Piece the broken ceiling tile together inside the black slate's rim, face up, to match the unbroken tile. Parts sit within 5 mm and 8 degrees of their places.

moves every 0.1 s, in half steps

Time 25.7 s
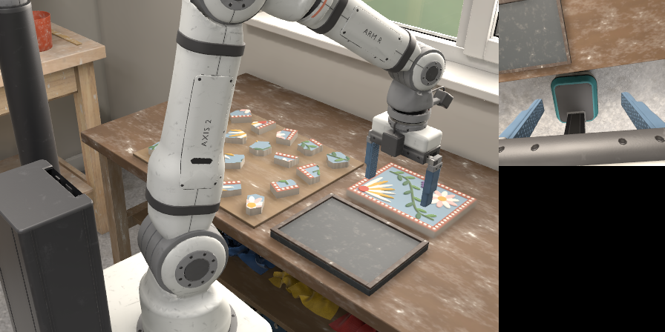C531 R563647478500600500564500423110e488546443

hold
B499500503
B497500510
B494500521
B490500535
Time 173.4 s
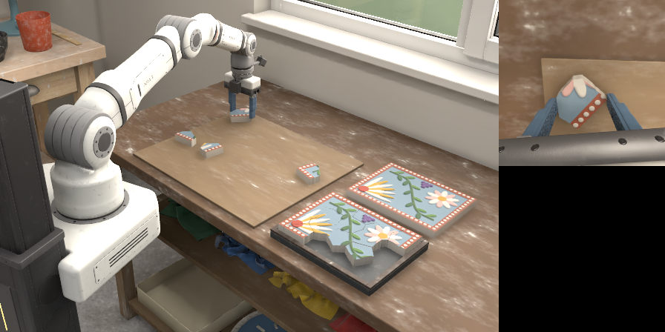C531 R496710692500600500577500436069e456621614

R506450487
R520450459500496500500
R536460420500492500500
R547476390500488500500
R551488379499488501500
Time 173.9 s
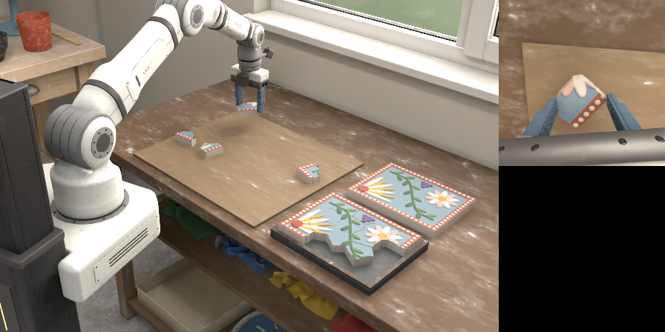C531 R502700677501600501580500440069e459602605

R552496381499488501500
R554500382500488500500
R554498379500488500500
R552498378499488499500
R552498381499488499500
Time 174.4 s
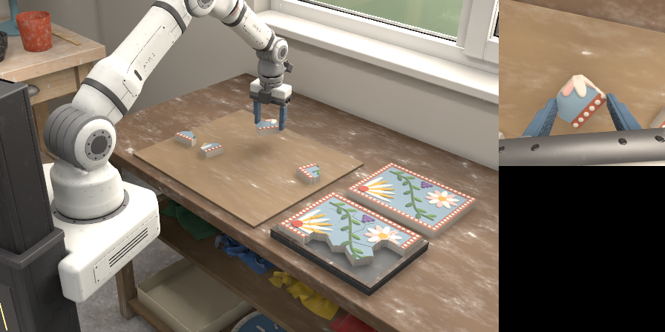C531 R516700645500600501586500450069e466587588

R552498381497488500500
R552498381499488501500
R552500381500486500500
R552500381499486499500
R554498379499488499500
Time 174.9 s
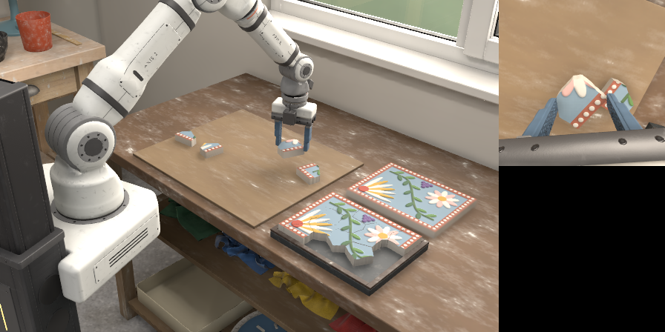C531 R529700616500600501591500459069e474580572

R552498381500488500500
R552500381500488500500
R552500381499488499500
R552498381497488500500
R552498381499488499500
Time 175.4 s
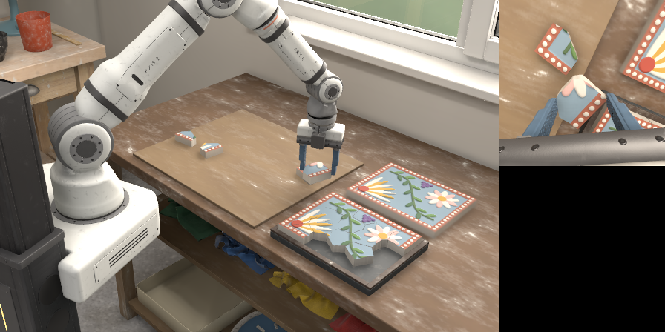C531 R544700581500600500596500471069e482578555

R552500381500488500500
R552500381500488500500
R554498379499488499500
R552498381499488499500
R552500381500488500500
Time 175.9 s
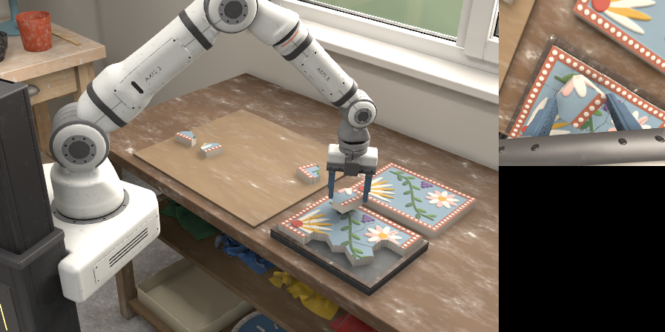C531 R558700549500600500598500482069e489581538

R552500381500488500500
R552502381499488499500
R549502391499488499500
R540508407499490499500
R531512432499492499500
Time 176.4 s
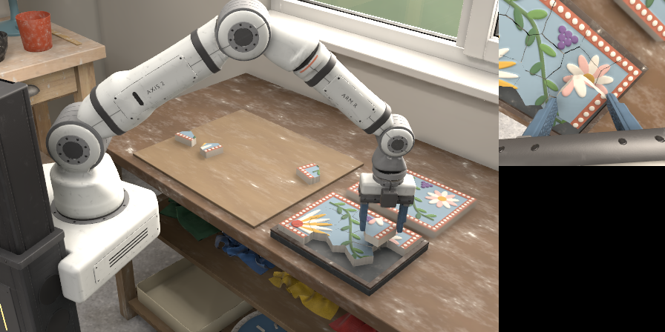C531 R571701519500600501600500493069e496588523

R520516456
R511514475500498500500
hold
hold
hold
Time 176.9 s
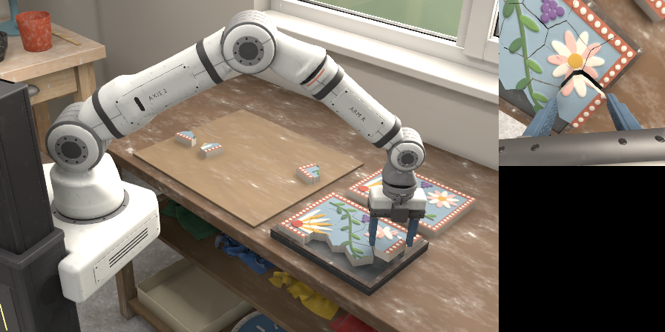C531 R574704513500600500600500496069e498592519

hold
hold
R500502503
R502504504
R502506504
R501506501
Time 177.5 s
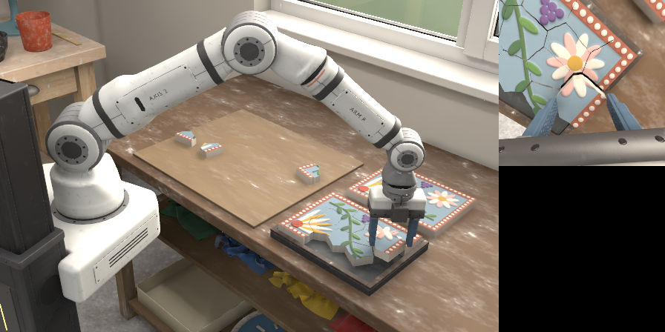C531 R574704514500600500600500496069e498593520

R500508500
R499508501
R497508503
R497506503
R499508501
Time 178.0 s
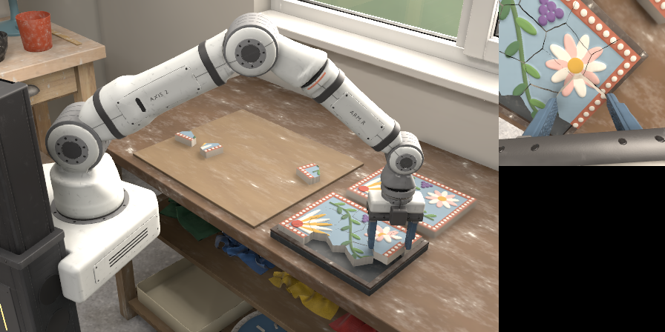C531 R574707514500600500600500496069e499594520

R499508501
R500508500
R500508500
hold
hold
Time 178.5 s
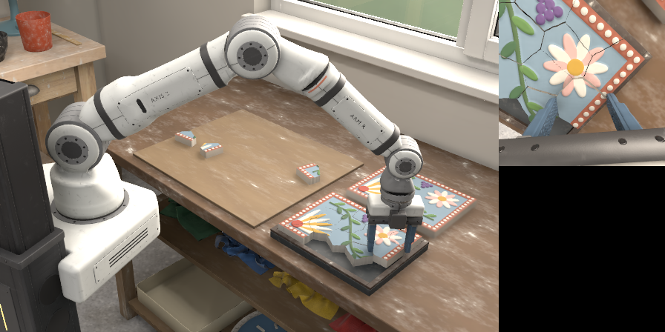C531 R574709514500600500600500496069e500595520

hold
R500500500500500500510
R500500500500500500505
hold
hold
R500490500
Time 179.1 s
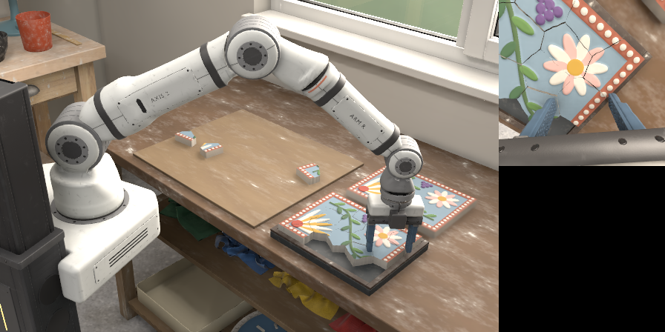C531 R574709514500600500600500496074e500595520

R500476500
R489468512500498500500
R472474531500496500500
R451484558500492500500
R431492583499488501500
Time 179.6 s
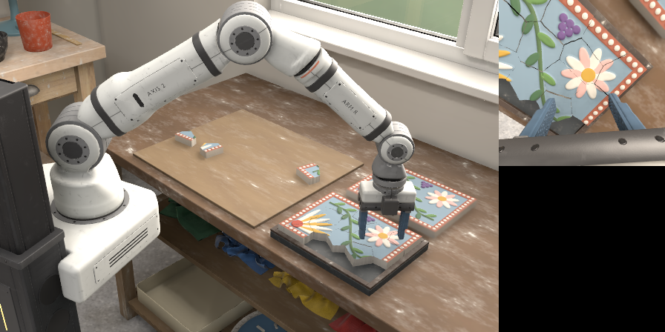C531 R569703521500600500600500499074e495588523

R419496600499486501500
R415498601500486500500
R415500601500486500500
R415500601501486501500
R415500604501486501500
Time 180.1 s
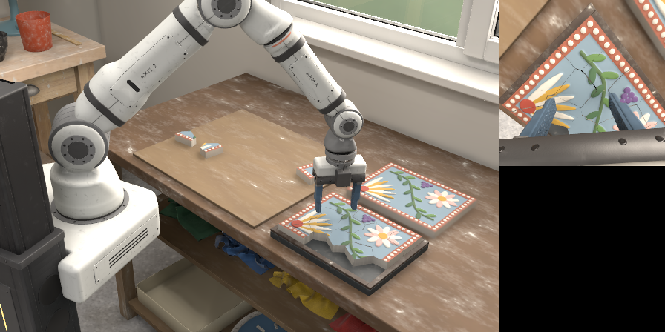C531 R547703548500600500599500512074e484576538

R415500601501486501500
R415500601500486500500
R415498601500486500500
R417498603501486501500
R417500603501486501500
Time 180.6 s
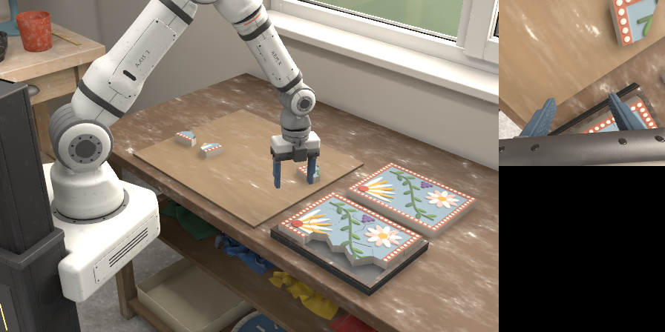C531 R524703575501600500597499524074e473569553

R415500601501484501500
R414500603501484501500
R415500601501486501500
R417500603500486500500
R415500604500486500500
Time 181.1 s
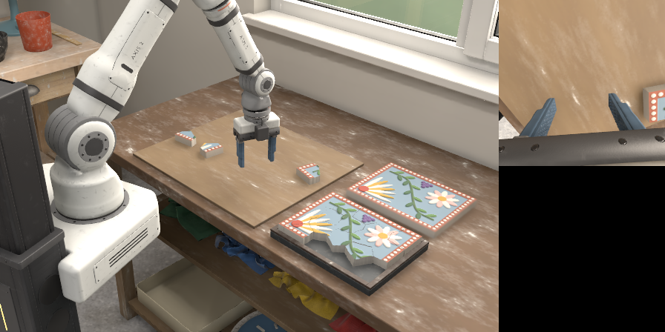C531 R502703602501600500593499537074e461567568

R415500604501486501500
R417500603501486501500
R417502603501486501500
R422508594501486501500
R435514579501488501500
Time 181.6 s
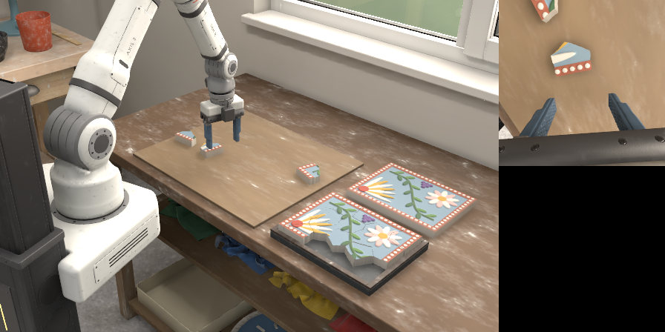C531 R481703627501600500588499548074e449570583

R455520556501492501500
R472524537
R486520519500498500500
R495510506
hold
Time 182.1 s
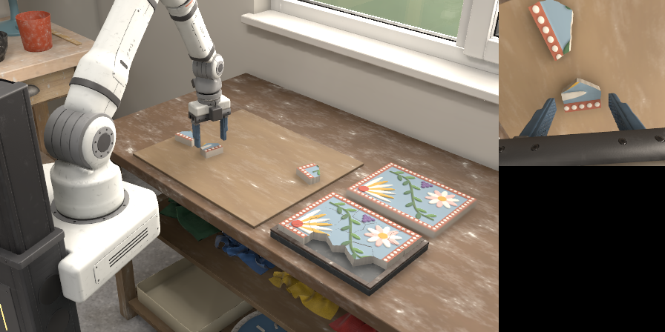C531 R472708638501600500585500553074e446574590

hold
hold
R500508500
R501516499
R501518499
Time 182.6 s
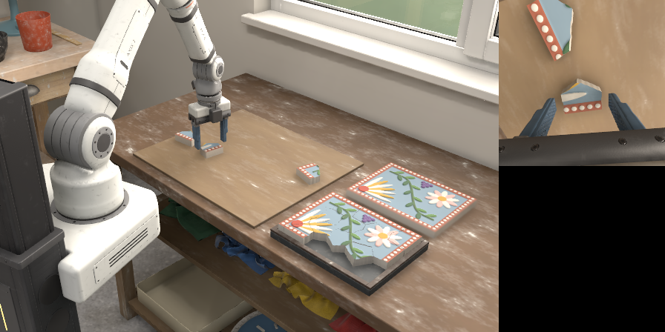C531 R472710638501600500585500553074e447576591

R500514500
R500508500
R500506500500500500473
hold
hold
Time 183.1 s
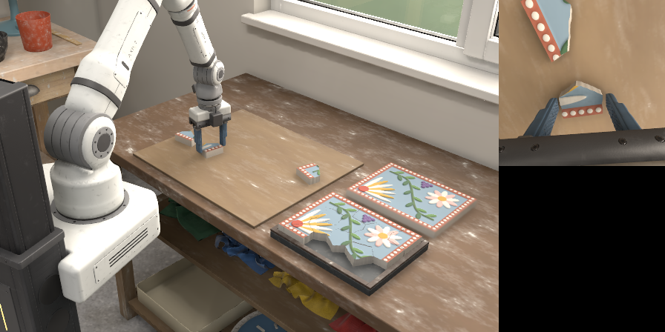C531 R473712638501600500585500553063e447577592

hold
hold
hold
R500496500
R500486500
R501472499
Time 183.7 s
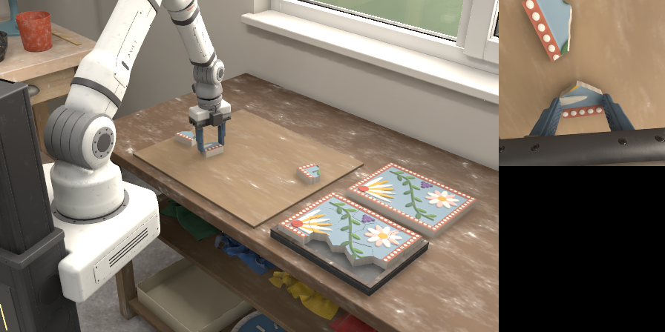C531 R473711638501600500585500553057e447576591

R504458493500502500500
R510448480501506501500
R528454447499518501500
R549468415499532501500
R559484397500538500500
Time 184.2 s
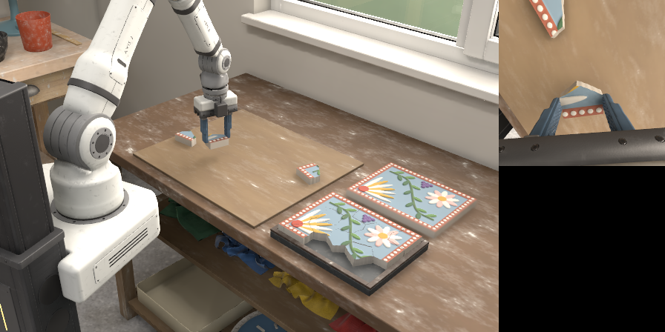C531 R478701627500600500591500541057e448568581

R562494392500538500500
R562498392499538499500
R562500392499538499500
R562500392499538499500
R562500392499538499500
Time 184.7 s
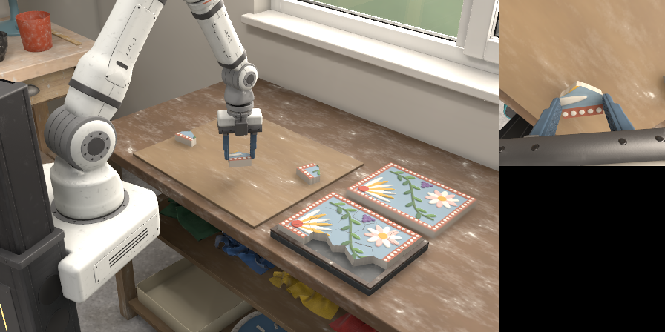C531 R495700599500600501600500507057e457563565

R563500393499538499500
R562500392500540500500
R562500392500540500500
R562500392497538500500
R563500393497538500500
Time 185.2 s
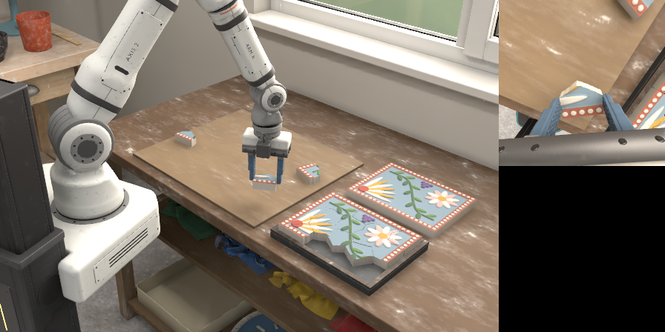C531 R511700570500600501596500471057e466563550

R563500393499538499500
R563500390499538499500
R563500390499538499500
R564500391499538499500
R562502394500538500500
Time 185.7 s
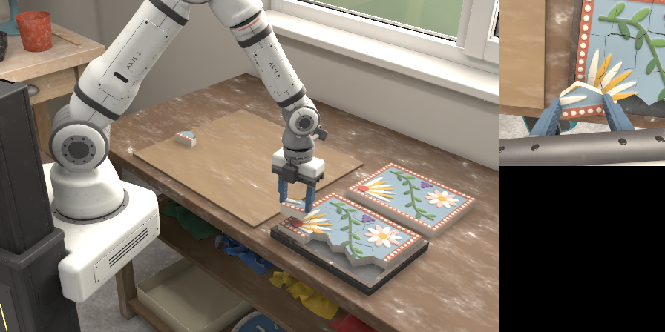C531 R527700541500600500580500440057e474565534

R554506409500534500500
R544512427497526500500
R531516450497518500500
R518516468499512499500
R509510484
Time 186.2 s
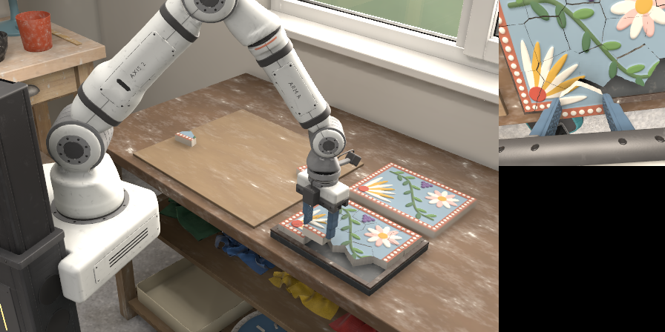C531 R537703524500600500565500424057e481571525

hold
hold
hold
hold
R500504500
R499508499
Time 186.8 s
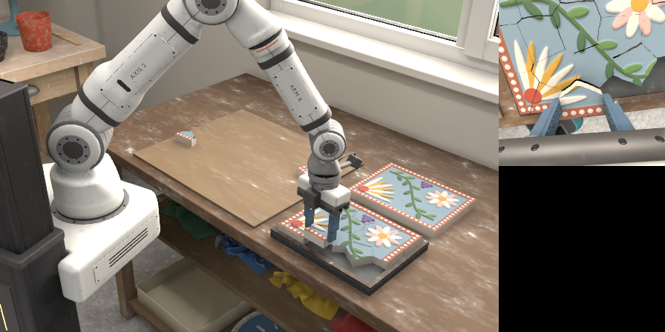C531 R537704523500600500564500423057e481571525

R499510499
R500508500
R500508503
R500510503
R500510503
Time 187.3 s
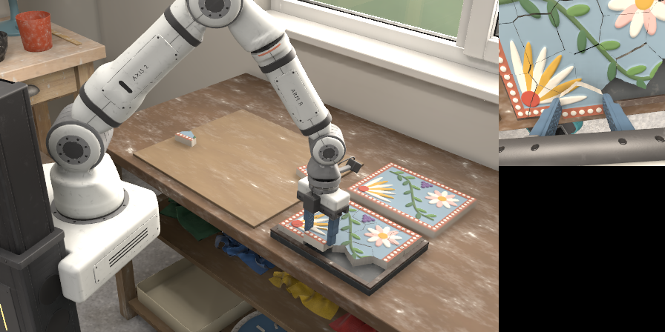C531 R537707523500600500564500423057e483573525

R501508501
R501508501500498500500
R500508500
hold
R500502500
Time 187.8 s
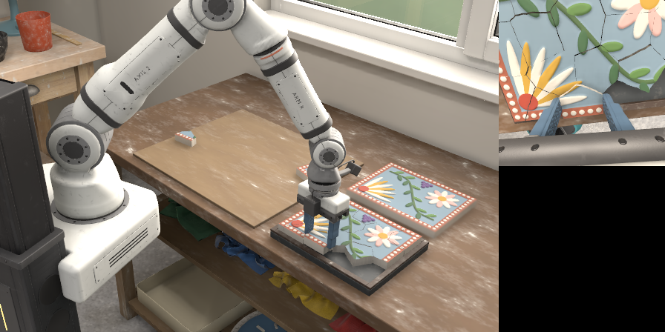C531 R538709523500600500565500424057e484574525

hold
hold
R500500500500500500510
R500500500500500500506
hold
hold
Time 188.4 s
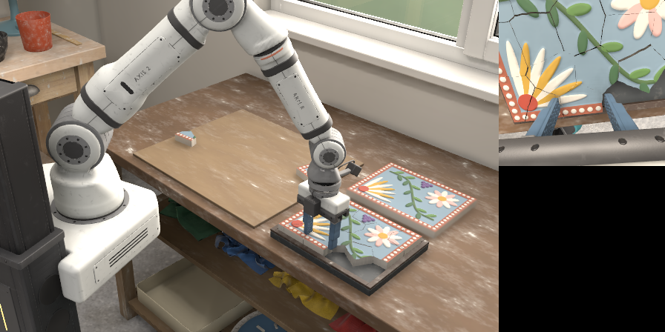C531 R538709524500600500565500424063e484574525

R499496501
R499482501
R497470503500502500500
R486470522500508500500
R469478547501514501500
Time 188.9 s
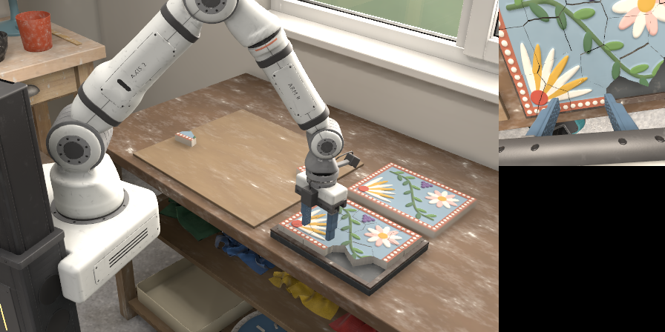C531 R536704525500600500563500422063e481571526

R452488578500522500500
R438496600500530500500
R431498610500534500500
R430498612501534501500
R429500610501534501500
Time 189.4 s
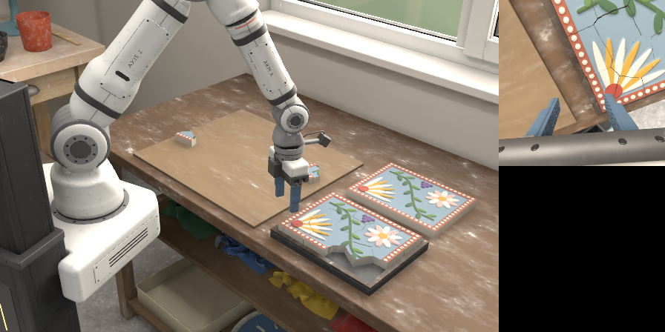C531 R519702554500600500538500407063e472565540

R429500610501534501500
R430500612500532500500
R430500612500532500500
R430500612501534501500
R430500612503534500500
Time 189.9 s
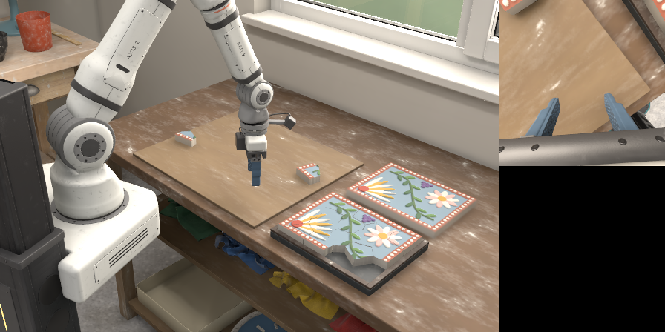C531 R500703583500600499507499400063e462563557

R430500612503534500500
R432500613501534501500
R432500613501534501500
R432500613501532501500
R430500612501532501500
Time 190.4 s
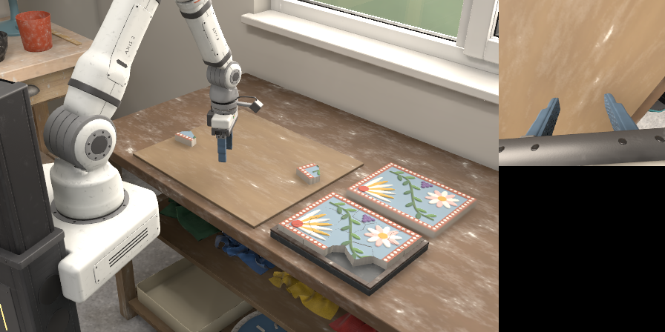C531 R484703610501600499480499402063e452565573

R430500612501534501500
R429500613501534501500
R430500615501534501500
R432500613501534501500
R433504609501532501500
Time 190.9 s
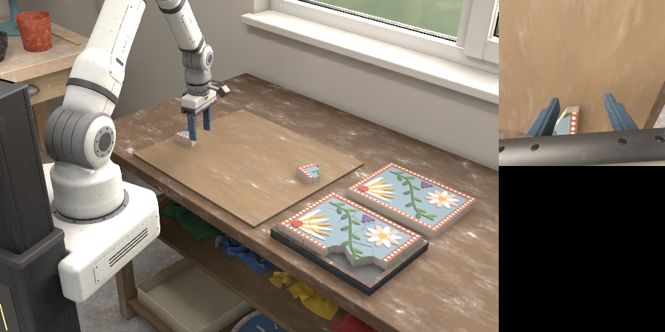C531 R463703642500600499448500415063e441571588

R440512594501528501500
R454518576500522500500
R470522551501514499500
R482524529503508500500
R494516513501504501500
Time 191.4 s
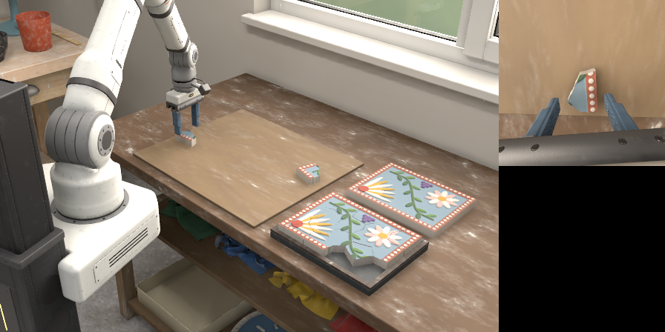C531 R454707657501600500436500423063e435579599

hold
hold
hold
hold
R499508499
R500514497
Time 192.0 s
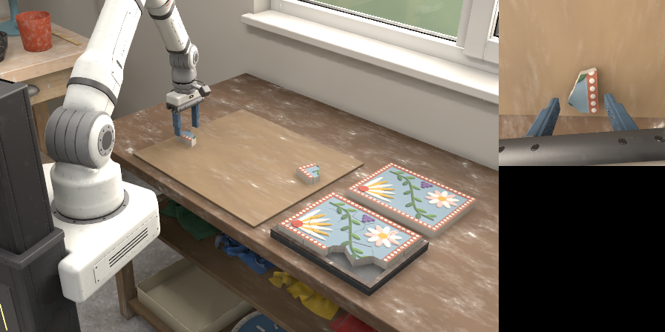C531 R454709658500600500435500424063e435580600

R500516497
R500514500
R500510500
R500506500500500500471
hold
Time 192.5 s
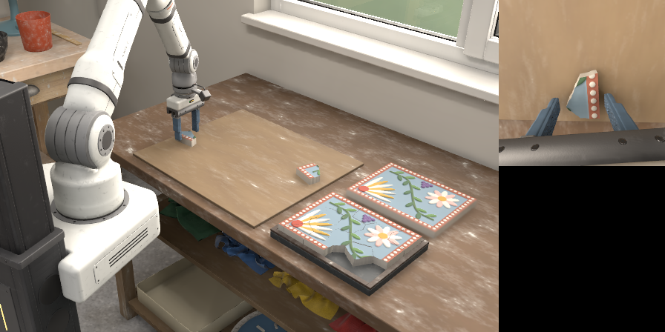C531 R454712657500600500436500424063e436582601

hold
hold
hold
hold
hold
R500486500
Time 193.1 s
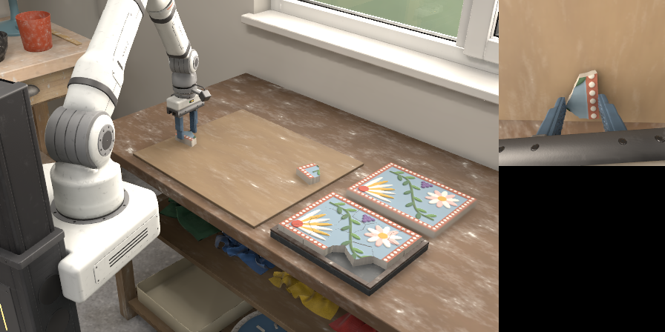C531 R454712657500600500435500424045e436582601

R500472497
R504456493
R512450481
R532456448500502500500
R555468417
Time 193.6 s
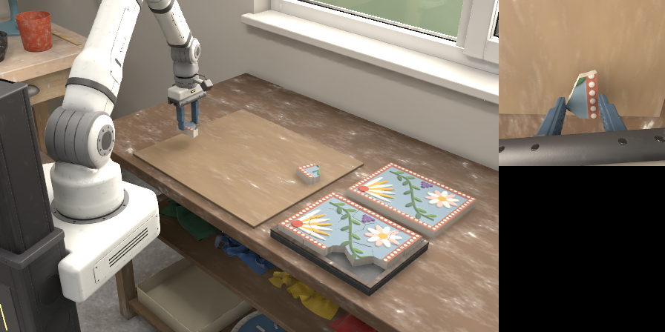C531 R457702652500600500435500424045e436574594

R566482398500502500500
R568494397
R568500397499502499500
R569500395499504499500
R567498394
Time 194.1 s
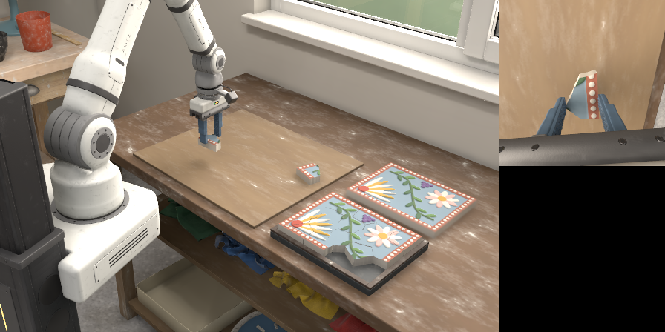C531 R475700625500600501433500425045e446566579

R567498394500502500500
R569500395499502499500
R569500395499502499500
R568500397499502499500
R569500395499504499500
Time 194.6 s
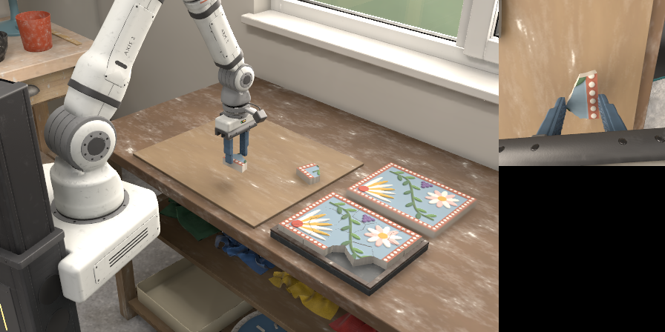C531 R493700597500600501432501427045e456562564

R569500395
R569500395
R569500395500502500500
R569500395
R569500395497502500500
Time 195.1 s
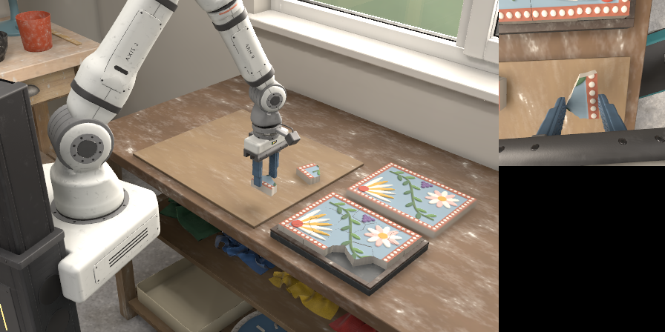C531 R511700569500600501430501428045e465562549

R569500395497504500500
R570500397
R572500395499502499500
R569500395499502499500
R569500395
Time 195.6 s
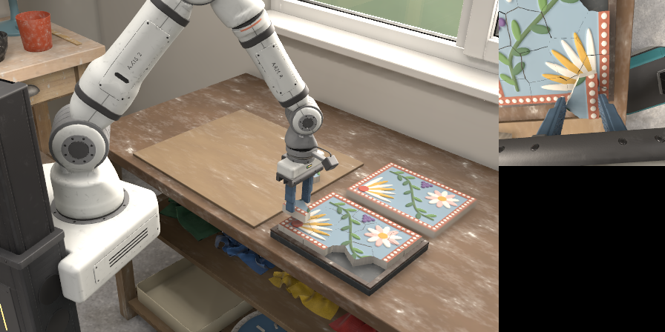C531 R529700542500600501429500430045e474566534

R569500395499502499500
R569502398
R560506411499502499500
R548512428
R534514450500502500500
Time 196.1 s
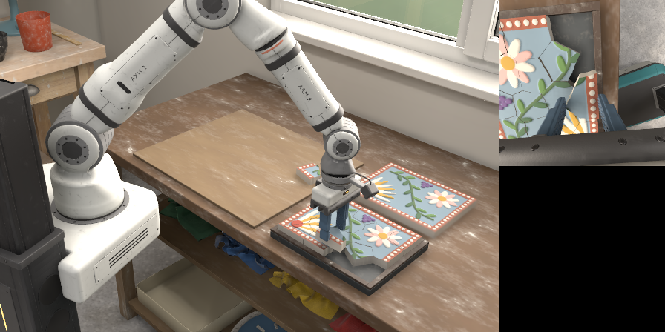C531 R543701519500600500427500431045e483573521

R521516470
R509510487
R503504497499500499500
hold
R500498500
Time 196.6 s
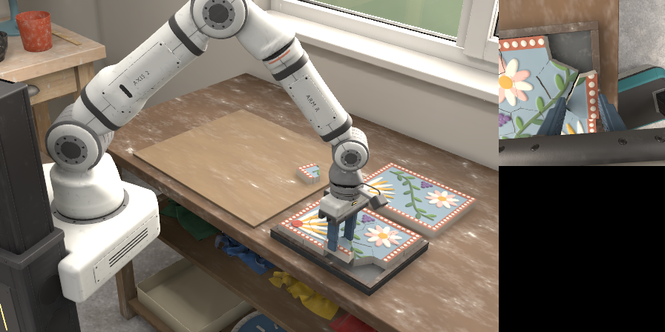C531 R547703513500600500427500432045e485576519

hold
R500504500
R500508500
R500510500500498500500
R500508500
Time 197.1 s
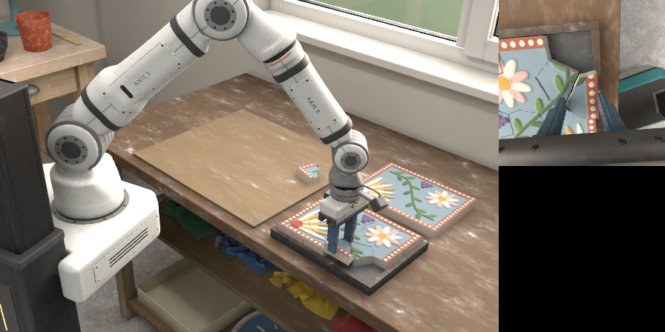C531 R547705513500600500428500431045e486577519

R500510503
R502510504
R503510503
R501508501
R500508500
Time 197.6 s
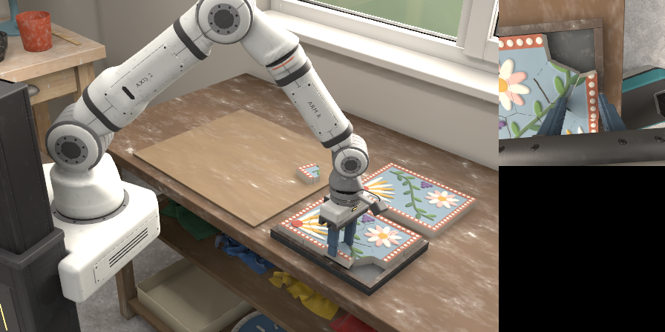C531 R548708513500600500428500431045e487578519

R500508500
hold
hold
hold
R500500500500500500510
R500500500500500500506
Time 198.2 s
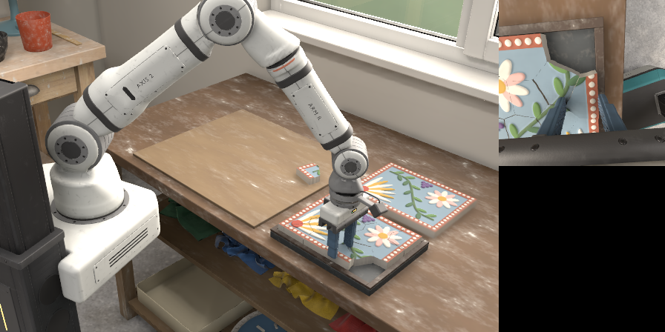C531 R548709513500600500428500431046e488579519

hold
hold
R500492500
R500476500
R498468514500494500500
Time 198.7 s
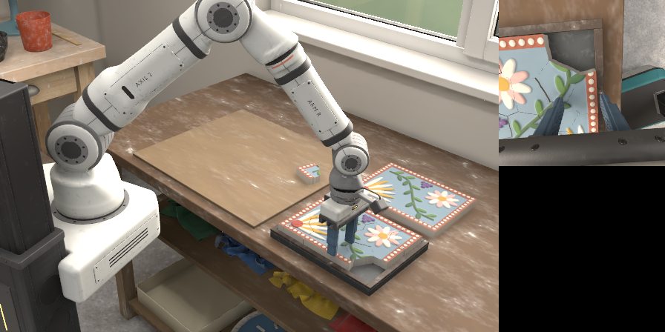C531 R548705514500600500428500431051e487578519

R495472541500484500500
R493484577500470500529
R492494608500456500500
R491498628500446500500
R489500632500444500500
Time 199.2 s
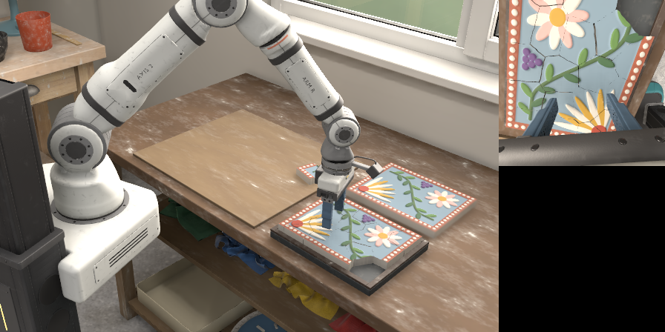C531 R546703535500600500453500412069e484575531

R489500632500444500500
R489500632501446501500
R489500632501446501500
R489500632500446500500
R489500632500444500500
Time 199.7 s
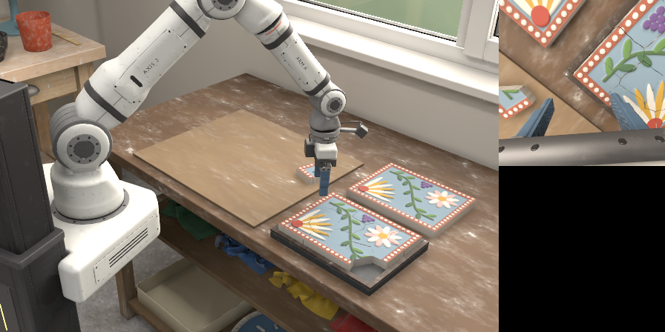C531 R543703574500600499507499400080e482577551

R489502632501444501500
R492506621503450500500
R493514601503458500500
R493520574500470500500
R497526546500482500500
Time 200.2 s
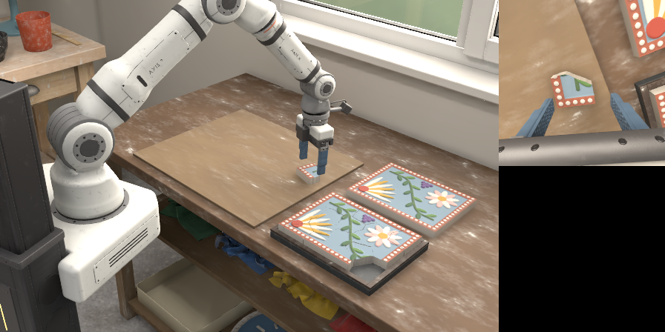C531 R541706601500600499544499410080e482584566

R499520523501490499500
hold
R500500500
hold
hold
R500508500
